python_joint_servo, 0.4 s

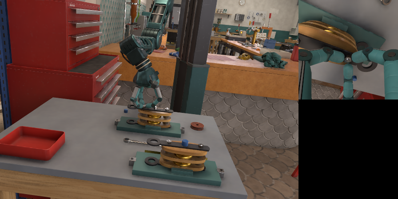R joints -57 36 60 40 -98 89, 289 444 938, 1 0 -100, 89 -46 1, 17, tips 0 -17 136, 14 8 136, -15 9 136. Torso joints 801. Base. Camera 544 1287 1277, -29 -90 -33, -96 28 10
arm.servo_j([-0.990, 0.626, 1.041, 0.696, -1.706, 1.553])
arm.gripper.move(0.017)
arm.move_thumb(0.000, -0.017, 0.136)
arm.move_index(0.014, 0.008, 0.136)
arm.move_middle(-0.015, 0.009, 0.136)
torso.move(0.801)
base.move(0.000, 0.000, 0.000)

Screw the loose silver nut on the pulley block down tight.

arm.servo_j([-1.031, 0.883, 0.531, 0.500, -1.905, 0.835])
arm.gripper.move(0.019)
arm.move_thumb(0.000, -0.018, 0.137)
arm.move_index(0.015, 0.008, 0.136)
arm.move_middle(-0.016, 0.008, 0.137)
